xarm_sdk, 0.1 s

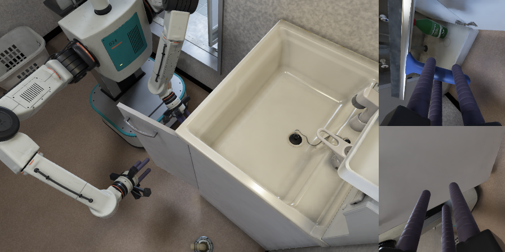R 484 -316 525, -21 80 -56, 76 -23 -61, 42. L 495 -43 454, 73 -7 -67, -60 -53 -60, 37. Camera 907 -392 1507, -36 29 -89, 75 65 -9
right.set_servo_cartesian([483.9, -315.7, 524.8, -132.7, -34.2, 41.8])
right.set_gripper_position(309)
left.set_servo_cartesian([494.8, -43.1, 453.9, -138.5, -25.7, -69.5])
left.set_gripper_position(271)

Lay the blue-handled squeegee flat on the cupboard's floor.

right.set_servo_cartesian([484.4, -315.9, 505.2, -132.6, -34.2, 41.8])
left.set_servo_cartesian([494.7, -43.0, 433.9, -138.4, -25.7, -69.5])
left.set_gripper_position(203)
